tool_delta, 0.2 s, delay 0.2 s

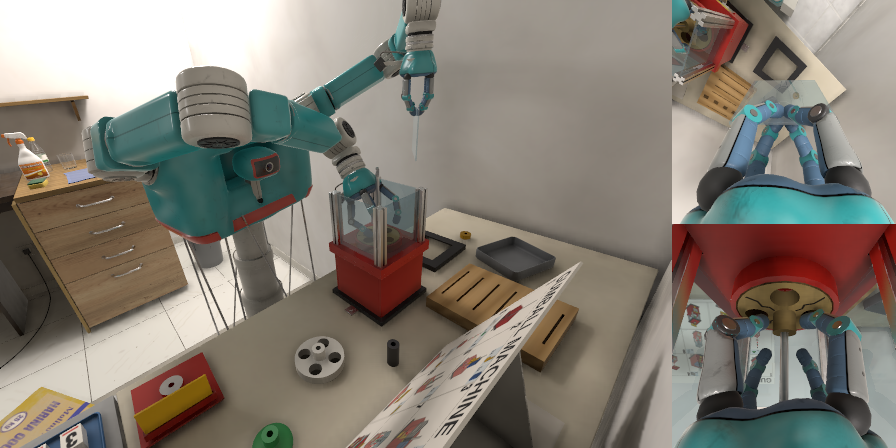R 75 299 576, 40 79 -47, 90 -43 4, 48, tips 0 -30 123, 31 0 123, 0 31 123, -30 0 123. L 189 100 782, 0 100 0, -59 0 81, 1, tips 0 8 122, 8 0 122, 0 -7 122, -7 0 122. Base. Camera 484, -3 45 89, 100 7 0

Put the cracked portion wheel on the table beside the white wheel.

R500500500500500500481t500511500i489500500m500489500r512500500 L500500500500500500499t500484489i473496478m500528477r527496478
